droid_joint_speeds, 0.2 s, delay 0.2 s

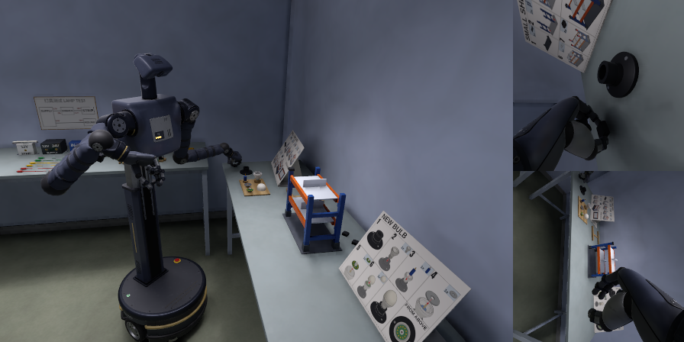R joints 15 61 16 115 98 -84 -73, 469 -348 382, 58 1 -82, 3 100 3, 24, tips 15 28 124, 24 67 126, 6 66 126, -10 40 66, -21 39 60. L joints -23 3 72 98 1 -49 -20, 38 699 27, -46 34 -82, -60 -80 0, 9, tips 15 -30 124, 15 -66 125, 6 -43 71, -10 -40 62, -21 -39 56. Torso joints 820. Base. Camera 1306 -990 855, -50 78 -38, 84 55 3

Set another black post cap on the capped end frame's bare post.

[0.01, 0.00, -0.01, 0.00, 0.00, 0.00, 0.00, 0.75, 0.000, 0.000, 0.000, 0.000, 0.000, 0.000, 0.000, 0.000, 0.000, 0.000, 0.000, 0.000, 0.000, 0.000, 0.000, -0.21, 0.05, -0.07, 0.50, 0.41, -0.34, -0.16, 1.00, 0.000, 0.000, 0.000, 0.000, 0.000, 0.000, 0.000, 0.000, -0.005, 0.000, -0.005, -0.005, -0.003, 0.001, -0.007, 0.000, 0.000, 0.000, 0.00]
